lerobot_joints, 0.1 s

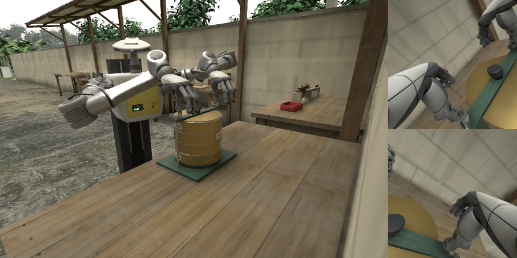R joints 74 45 -48 114 39 -96 69, 707 -108 250, 29 0 -96, 96 0 29, 68, tips 11 5 134, 25 90 136, 6 89 135, -11 90 131. L joints 101 65 -86 123 52 -61 82, 673 106 248, 28 -7 -96, -93 23 -29, 66, tips 12 -8 133, 25 -90 135, 6 -90 135, -11 -90 132. Torso joints 553. Base. Camera 1275 -540 424, -74 59 -32, 63 77 -2
{"right_j1.pos": 74.1, "right_j2.pos": 44.6, "right_j3.pos": -47.6, "right_j4.pos": 114.2, "right_j5.pos": 38.9, "right_j6.pos": -96.1, "right_j7.pos": 69.2, "right_grip.pos": 66, "right_thumb_x.pos": 11.1, "right_thumb_y.pos": 5.1, "right_thumb_z.pos": 134.0, "right_index_x.pos": 25.1, "right_index_y.pos": 89.6, "right_index_z.pos": 135.6, "right_middle_x.pos": 6.3, "right_middle_y.pos": 89.3, "right_middle_z.pos": 135.3, "right_ring_x.pos": -11.1, "right_ring_y.pos": 90.4, "right_ring_z.pos": 131.4, "left_j1.pos": 100.6, "left_j2.pos": 65.4, "left_j3.pos": -86.2, "left_j4.pos": 123.2, "left_j5.pos": 51.5, "left_j6.pos": -61.0, "left_j7.pos": 82.4, "left_grip.pos": 64, "left_thumb_x.pos": 11.6, "left_thumb_y.pos": -7.7, "left_thumb_z.pos": 133.5, "left_index_x.pos": 25.1, "left_index_y.pos": -90.0, "left_index_z.pos": 135.4, "left_middle_x.pos": 6.4, "left_middle_y.pos": -89.6, "left_middle_z.pos": 135.4, "left_ring_x.pos": -11.2, "left_ring_y.pos": -89.7, "left_ring_z.pos": 131.7, "t1.pos": 553.3, "forward.pos": 0.0, "left.pos": 0.0, "turn_left.pos": 0.0}

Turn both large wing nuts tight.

{"right_j1.pos": 73.2, "right_j2.pos": 45.8, "right_j3.pos": -46.9, "right_j4.pos": 112.9, "right_j5.pos": 38.8, "right_j6.pos": -94.0, "right_j7.pos": 67.5, "right_grip.pos": 59, "right_thumb_x.pos": 12.1, "right_thumb_y.pos": 13.1, "right_thumb_z.pos": 134.0, "right_index_x.pos": 25.1, "right_index_y.pos": 90.0, "right_index_z.pos": 135.6, "right_middle_x.pos": 6.4, "right_middle_y.pos": 90.2, "right_middle_z.pos": 135.3, "right_ring_x.pos": -11.0, "right_ring_y.pos": 90.5, "right_ring_z.pos": 131.4, "left_j1.pos": 99.9, "left_j2.pos": 64.9, "left_j3.pos": -85.3, "left_j4.pos": 123.5, "left_j5.pos": 51.7, "left_j6.pos": -56.6, "left_j7.pos": 78.7, "left_grip.pos": 57, "left_thumb_x.pos": 12.6, "left_thumb_y.pos": -15.2, "left_thumb_z.pos": 134.5, "left_index_x.pos": 25.2, "left_index_y.pos": -90.0, "left_index_z.pos": 135.3, "left_middle_x.pos": 6.4, "left_middle_y.pos": -89.7, "left_middle_z.pos": 135.4, "left_ring_x.pos": -11.1, "left_ring_y.pos": -89.9, "left_ring_z.pos": 131.8, "t1.pos": 553.2, "forward.pos": 0.0, "left.pos": 0.0, "turn_left.pos": 0.0}
